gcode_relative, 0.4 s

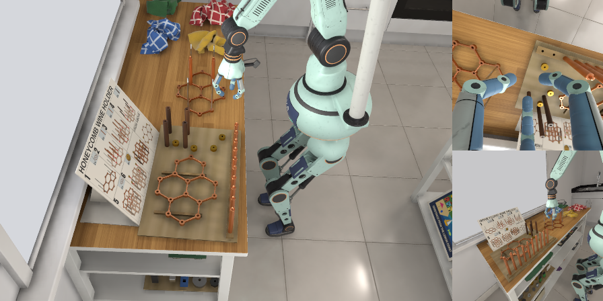R 326 40 195, 0 -1 -100, 42 91 -1, 40, tips 0 -28 146, 24 14 147, -24 14 146. Base. Camera 570 1184 1189, -14 -65 -75, -99 15 6

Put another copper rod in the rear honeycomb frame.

G91 G1 X-6.5 Y84.7 Z-6.3 A-0.2 B-0.2 C4.7 S40.3
